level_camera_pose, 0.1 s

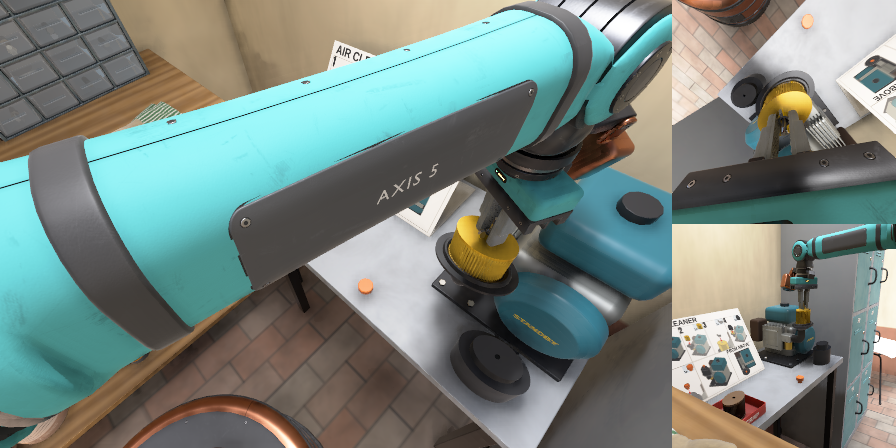R 169 362 247, 0 100 0, -29 0 96, 14. Camera 1363, -7 80 59, 100 8 0
R542591312500600500471500596014

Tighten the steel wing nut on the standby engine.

R542591312500600500534500594006
